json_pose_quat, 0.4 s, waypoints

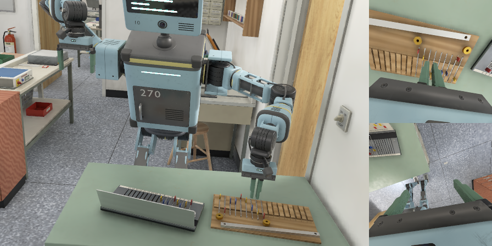R 364 -293 1171, 0 0 -100, 0 -100 0, 110. L 570 412 842, 1 1 -100, -5 -100 -1, 8. Base. Camera 1640 227 1477, -93 -7 -35, -10 99 8
{"right": {"position": [0.364, -0.293, 1.171], "rotation": [0.000, -1.000, 0.000, -0.001], "gripper": 0.110}, "left": {"position": [0.570, 0.412, 0.842], "rotation": [0.005, -1.000, 0.023, -0.003], "gripper": 0.008}, "base": [0.000, 0.000, 0.000]}

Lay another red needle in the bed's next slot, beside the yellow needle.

{"right": {"position": [0.365, -0.293, 1.171]}, "left": {"position": [0.571, 0.454, 0.808], "rotation": [0.005, -1.000, 0.014, -0.003], "gripper": 0.009}}
